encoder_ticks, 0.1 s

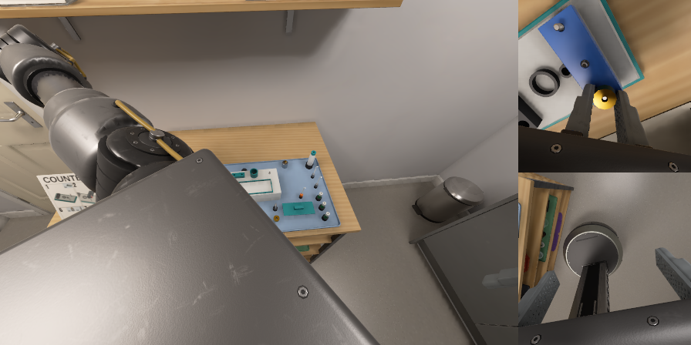R joints 125 33 -105 130 -74 25 -173, 408 -206 393, 0 0 -100, 0 -100 0, 110. L joints 56 106 -128 90 -19 9 -89, 46 724 64, 0 0 -100, 25 -97 0, 24. Torso joints 897. Base. Head 52 54. Camera 95 58 733, 37 46 -81, 78 -62 0
3469,2419,849,3531,1207,2330,85,110,2685,3256,587,3069,1837,2153,1036,24,897,0,0,2048,2634,2661

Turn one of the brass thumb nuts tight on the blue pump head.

3469,2419,849,3532,1207,2329,85,110,2619,3244,617,3071,1873,2159,702,14,897,0,0,2048,2633,2661
